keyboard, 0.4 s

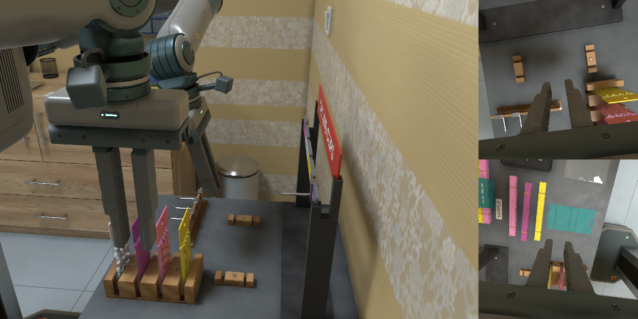R -117 273 377, 0 100 0, -99 0 11, 20. L -50 384 693, 27 96 -3, -10 0 -100, 24. Base. Camera 540, 0 42 91, 100 -1 0

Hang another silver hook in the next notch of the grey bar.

L> a52 f48 w58
